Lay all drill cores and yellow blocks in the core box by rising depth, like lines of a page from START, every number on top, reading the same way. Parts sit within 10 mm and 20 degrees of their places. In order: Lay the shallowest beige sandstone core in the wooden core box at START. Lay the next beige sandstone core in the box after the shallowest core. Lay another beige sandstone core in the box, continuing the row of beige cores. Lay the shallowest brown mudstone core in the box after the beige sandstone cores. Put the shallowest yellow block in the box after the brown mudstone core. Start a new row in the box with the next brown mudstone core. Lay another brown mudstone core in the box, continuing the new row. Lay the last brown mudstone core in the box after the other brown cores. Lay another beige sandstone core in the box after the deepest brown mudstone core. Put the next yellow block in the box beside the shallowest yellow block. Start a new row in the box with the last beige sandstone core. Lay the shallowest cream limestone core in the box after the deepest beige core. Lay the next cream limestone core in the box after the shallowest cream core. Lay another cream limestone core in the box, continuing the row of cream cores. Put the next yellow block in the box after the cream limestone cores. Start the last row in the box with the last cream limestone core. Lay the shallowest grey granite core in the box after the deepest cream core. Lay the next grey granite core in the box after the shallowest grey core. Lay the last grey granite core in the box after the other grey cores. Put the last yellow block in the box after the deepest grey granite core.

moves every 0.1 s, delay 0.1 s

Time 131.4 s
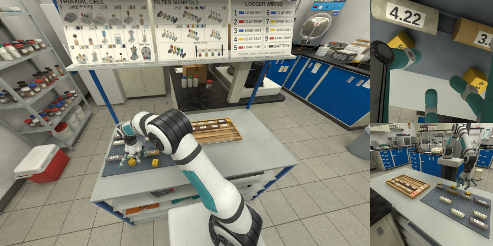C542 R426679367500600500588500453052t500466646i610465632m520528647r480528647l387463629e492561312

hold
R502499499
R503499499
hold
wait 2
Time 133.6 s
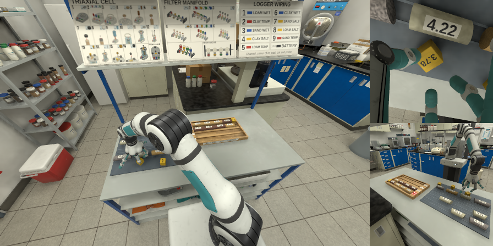C542 R426681366500600500588500452052t500466646i610465632m520528647r480528647l387463629e492561312

R500519499t500501501m499499500r501499500
R501517499t500501500i503499497m499498499r501498499
R501513499t500505498i501499499m497495498r503496498l502501502
R502507499t500501500i502499498m500499500r501500500l500500499
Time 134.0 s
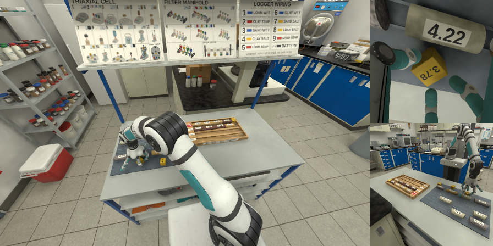C542 R426689366500600500587500451050t500467646i610465632m519527646r481526646l387463629e490565314

Ri504499496r500501501l500500499
R501499500i503499497m501502501
Rt500501500m499499500r500499500
Rt500505500m497496500r502496500
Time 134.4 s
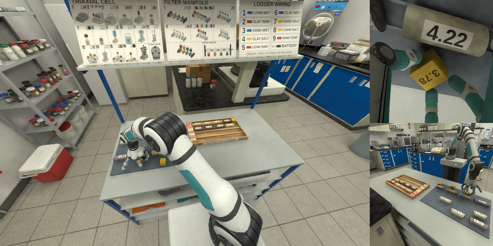C542 R426691366500600500587500451049t500467647i610464631m519526647r481527647l388464629e489566314

Rr503496500l499500500
Rt500505500m497496500r503496500
Rt500505500m497496500r503496500
Rt500505500m497496500r503496500
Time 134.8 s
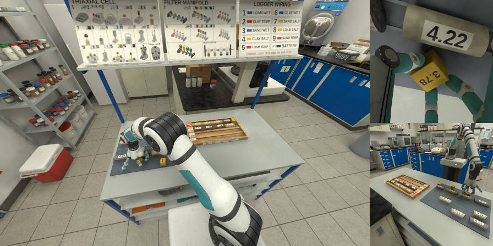C542 R426690366500600500587500451039t500473647i611464631m516522647r484522647l386463628e489566314

Rt500502499m499499499r501499499
Rt500505497i501500499m498497498r502497498l503501502
R501499499t500508496i498501502m497494497r503494497l506502505
Rt500509496i495502505m496493497r504493497l506502505
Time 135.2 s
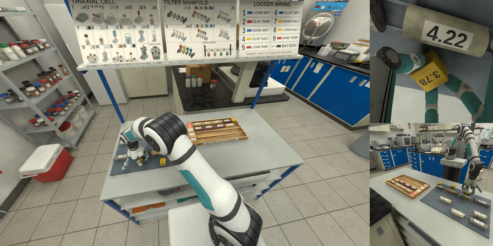C542 R426690366500600500587500451036t500474647i610465632m515521647r485522647l389464631e489566314

Ri493502505l506502505
Rt500509496i493502505l506502505
Ri494502504l506502505
Ri493502504m497493497l506502504
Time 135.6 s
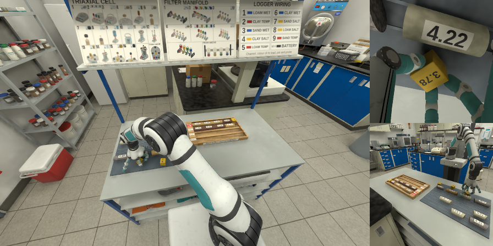C542 R426690366500600500587500451035t500474646i602467638m514521646r485521646l396466637e489566314

Ri493502504l507502504
R501497499i493502504l507502504
R501489499i493502504r503493497l507502504
R502479499i494502503l507502504
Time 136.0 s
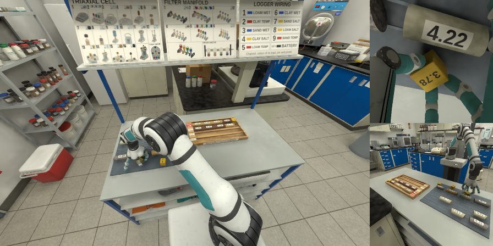C542 R426690366500600500587500451035t500474646i594470643m514521646r485521646l404469642e489566314

R503465500
R507457503500498500500
R524465512501490500500
R543480522501483500500
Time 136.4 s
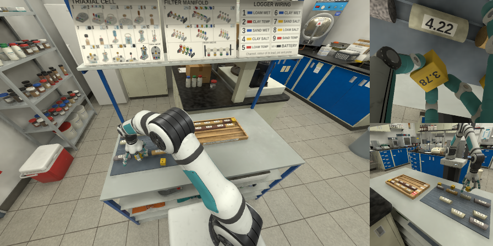C542 R428675368500600501589501454035t500474646i589471645m514521646r485521646l410471645e494559311

R552492528501479500500
R554498529502478500500
R554501528502478499500
R554500528502478499500
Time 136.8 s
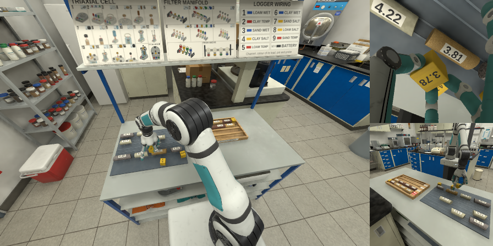C542 R450672380499600503599502485035t500474646i589471645m514521646r485521646l410471645e505553313

R554500529502478499500m498492497r502493497l501500500
R555500529502478499500
R554500529502478499500
R554500528502478499500
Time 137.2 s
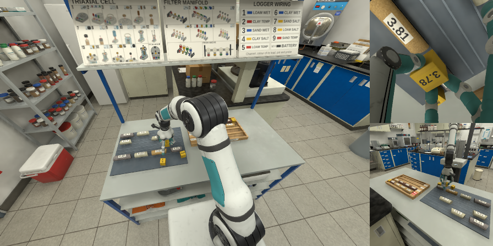C542 R474673393498600505598501518035t500474646i589471645m515520646r485521646l411471645e515551317

R554500528503478498500
R554500529503478498500
R554501529502478498500
R555501529502478498500
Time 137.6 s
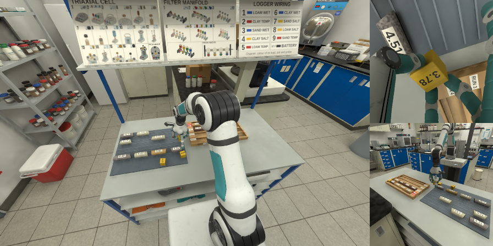C542 R497673406498600508587498550035t500474646i589471645m515520646r485521646l411471645e524551321

R554500528503478498500
R554500528503478498500
R554501528502478498500
R554500529502478497500
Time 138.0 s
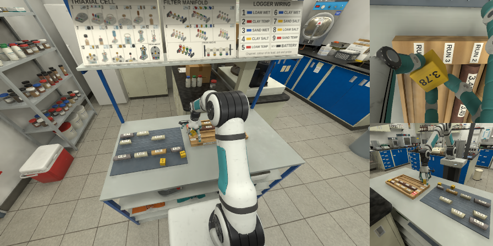C542 R521674419498599510565494576035t500474646i589471645m515520646r485521646l411471645e533554327

R554500529503478497500
R554500529503478497500
R554500528503478497500
R554501528503478497500
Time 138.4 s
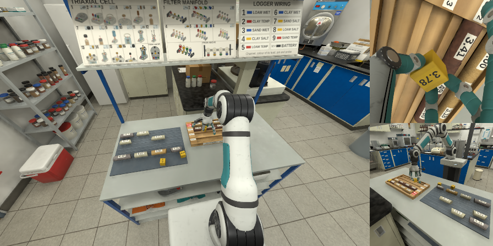C542 R545674432498599512535489593035t500474646i589471645m515520646r485521646l411471645e543561334

R554501529503478497500
R553500529503478497500
R548500526502480497500
R542500522502483497500m499492497r501493498
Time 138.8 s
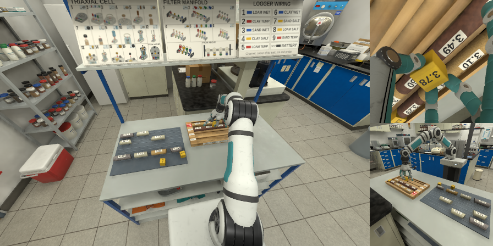C542 R568675445497599515502485599035t500474646i589471645m515520646r485521646l411471645e553571342

R531500516502487497500
R520499510502492498500
R510499504501496499500
hold
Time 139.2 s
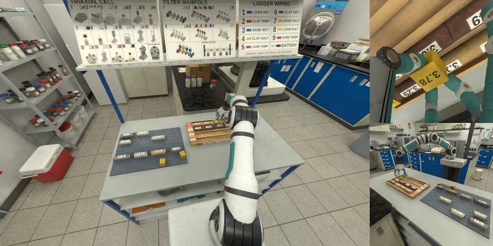C542 R581675451497599516485483597035t500474646i589471645m515520646r485521646l411471645e560581346

hold
hold
hold
R499499499501500500500
R498499499
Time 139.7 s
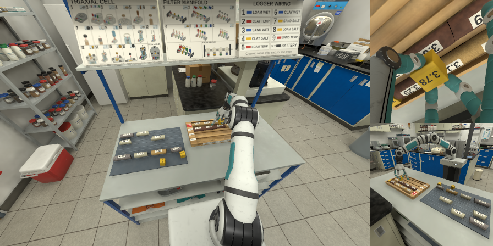C542 R581675451497599516484483597035t500474646i589471645m515520646r485521646l411471645e560581347

hold
hold
hold
B500496500
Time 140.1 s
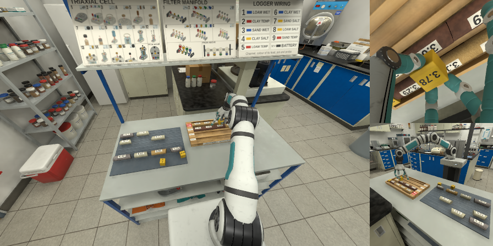C542 R580675451497598517484483597035t500474646i589471645m515520646r485521646l411471645e560581346

B500485500
B499470500
B499457500
B499448500
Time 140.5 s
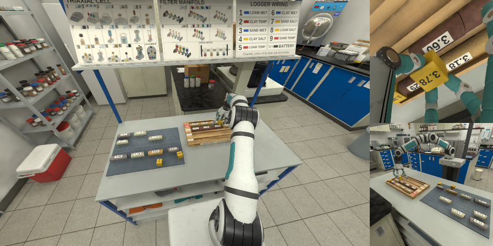C542 R581675451498599517484483597035t500474646i589471645m515520646r485521646l411471645e559581346

Rr500492497 B499445500
B499447500
B499454499
B499464499
